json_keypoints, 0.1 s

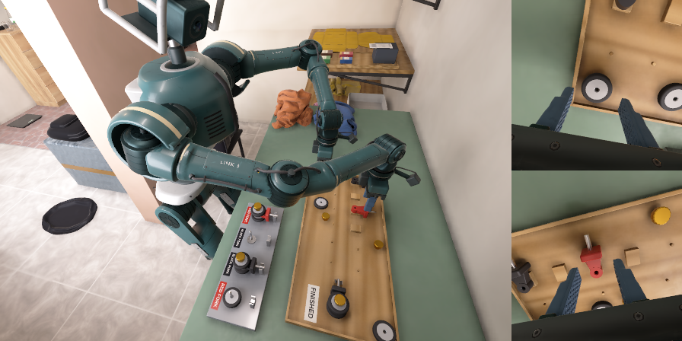R 569 9 85, -1 -1 -100, 2 -100 0, 45. L 417 153 65, -1 0 -100, 3 -100 0, 61. Base. Camera 423 -552 703, -27 68 -68, 95 30 -7
{"right": {"points": [570.9, 9.5, 205.3, 568.6, 41.3, 85.2, 569.9, -23.5, 85.5]}, "left": {"points": [417.9, 153.7, 185.3, 417.7, 112.7, 65.4, 415.7, 193.9, 65.2]}, "base": [0.0, 0.0, 0.000]}

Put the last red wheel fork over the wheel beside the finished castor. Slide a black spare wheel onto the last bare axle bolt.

{"right": {"points": [577.8, 16.4, 197.3, 577.0, 48.3, 77.2, 578.3, -16.5, 77.5]}, "left": {"points": [417.5, 152.5, 185.6, 417.6, 111.7, 65.6, 415.5, 192.9, 65.5]}}
